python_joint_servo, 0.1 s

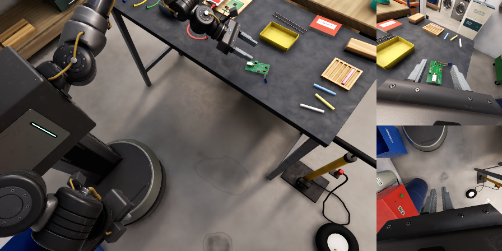R joints 140 -11 -119 90 -47 49 -162, 452 66 1066, 0 1 -100, 0 100 1, 14. L joints 54 120 -95 112 12 -11 -81, 349 743 949, 83 32 -45, 36 -93 0, 60. Torso joints 649. Camera 614 202 1616, -33 23 -91, 74 66 -10
right.servo_j([2.444, -0.199, -2.079, 1.569, -0.821, 0.849, -2.830])
right.gripper.move(0.014)
left.servo_j([0.944, 2.094, -1.659, 1.962, 0.215, -0.194, -1.409])
left.gripper.move(0.060)
torso.move(0.649)

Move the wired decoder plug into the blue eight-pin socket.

finish()
